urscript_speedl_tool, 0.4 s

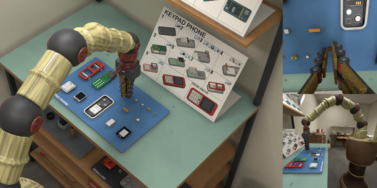R -8 1440 1227, 0 100 1, -73 0 69, 9. Camera 1502, 3 76 65, 100 -3 0

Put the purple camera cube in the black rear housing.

speedl(in_tool([0.111, 0.093, 0.033, 0.01, 0.02, 0.00]), a=5)
rq_move(240)
